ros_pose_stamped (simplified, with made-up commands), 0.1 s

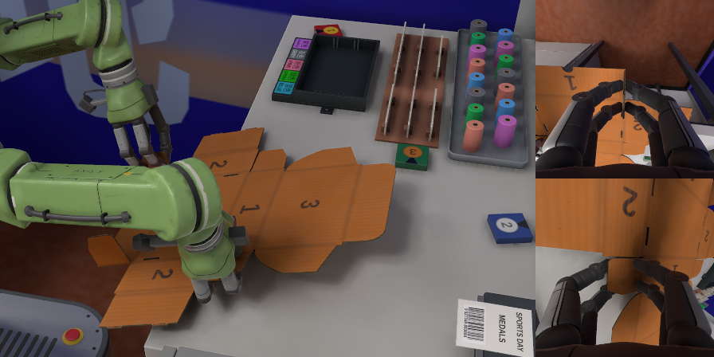R 595 -144 47, 3 46 -89, -24 87 44, 26, tips 19 -23 146, 18 19 146, -18 24 146, -18 -10 146. L 404 110 12, 31 -13 -94, 5 99 -12, 0, tips 18 6 146, 18 -8 146, -18 -8 146, -18 5 147. Base. Camera 817 -840 805, -17 75 -63, 98 21 -1
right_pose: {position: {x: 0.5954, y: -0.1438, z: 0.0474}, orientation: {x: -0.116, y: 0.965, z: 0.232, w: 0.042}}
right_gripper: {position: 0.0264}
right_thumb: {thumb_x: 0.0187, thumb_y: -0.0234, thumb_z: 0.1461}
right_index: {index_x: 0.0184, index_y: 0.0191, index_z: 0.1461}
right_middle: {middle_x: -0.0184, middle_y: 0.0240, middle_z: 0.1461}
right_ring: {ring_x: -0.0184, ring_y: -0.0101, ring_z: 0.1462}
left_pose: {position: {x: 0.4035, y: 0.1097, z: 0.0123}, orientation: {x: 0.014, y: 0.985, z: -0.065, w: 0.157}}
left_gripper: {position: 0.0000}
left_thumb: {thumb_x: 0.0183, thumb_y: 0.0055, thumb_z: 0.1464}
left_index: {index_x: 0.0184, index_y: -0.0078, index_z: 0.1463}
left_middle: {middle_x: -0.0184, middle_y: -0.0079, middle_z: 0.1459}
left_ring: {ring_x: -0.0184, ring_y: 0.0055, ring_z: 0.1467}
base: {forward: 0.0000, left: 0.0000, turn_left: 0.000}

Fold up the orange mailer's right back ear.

right_pose: {position: {x: 0.5953, y: -0.1432, z: 0.0495}, orientation: {x: -0.108, y: 0.966, z: 0.230, w: 0.040}}
right_gripper: {position: 0.0000}
right_thumb: {thumb_x: 0.0187, thumb_y: -0.0100, thumb_z: 0.1420}
right_index: {index_x: 0.0184, index_y: 0.0006, index_z: 0.1390}
right_middle: {middle_x: -0.0184, middle_y: 0.0060, middle_z: 0.1400}
right_ring: {ring_x: -0.0184, ring_y: 0.0057, ring_z: 0.1380}
left_pose: {position: {x: 0.4037, y: 0.1096, z: 0.0123}, orientation: {x: 0.014, y: 0.985, z: -0.065, w: 0.158}}
left_thumb: {thumb_x: 0.0183, thumb_y: -0.0080, thumb_z: 0.1396}
left_index: {index_x: 0.0184, index_y: 0.0141, index_z: 0.1353}
left_middle: {middle_x: -0.0184, middle_y: 0.0100, middle_z: 0.1369}
left_ring: {ring_x: -0.0184, ring_y: -0.0146, ring_z: 0.1365}
